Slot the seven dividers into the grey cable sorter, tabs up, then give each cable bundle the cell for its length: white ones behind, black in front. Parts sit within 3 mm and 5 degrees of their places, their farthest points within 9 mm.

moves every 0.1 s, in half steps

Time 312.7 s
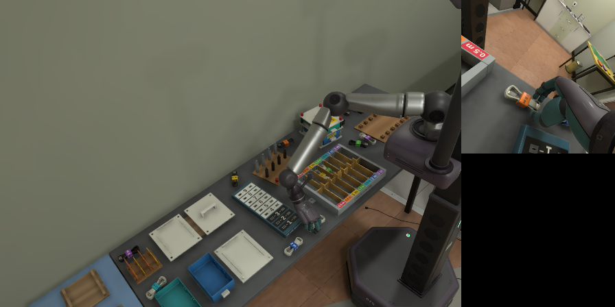C541 R541815483500600501561501421025t515527625i524566626m506566626r490540566l478539560e575717555

Rt500508498i499496499m500497499r500500499l501500499
Rt502519494i499493497m500495497r500500497l501500497
Rt503528490i498487496m500488495
R503496499r500500497l501500497
R503480499i498485495m500487495r500500497l501500497
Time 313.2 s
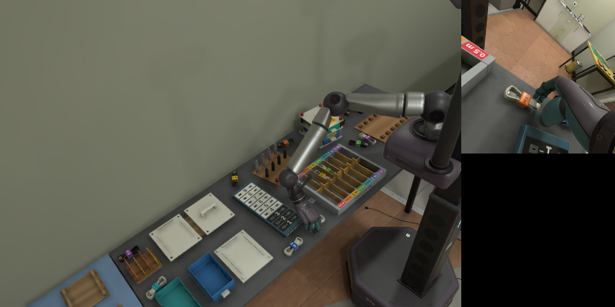C541 R541815483500600501561501421022t515530624i523567625m506567625r490540562l479539556e575717555

R502456501t503525491
R502420501m499487495r500500497l500500498
R503396504500504500500r500501497l500500498
R506394516497516501500
R508410529496530505500r500501498l500501498e534434568
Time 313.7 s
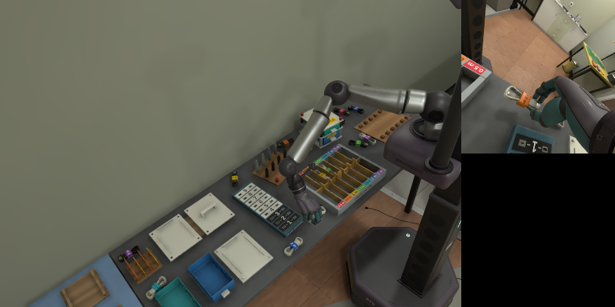C541 R541799484499600500558500418022t515529624i524566625m506566625r490541558l479539553e577707558

R511438541495540506500e543450581
R512462548495546506500e547458581
R514478549496550507500r499501499l500501499e548464575
R514486549496550509500e551462569
R513488551496550509500
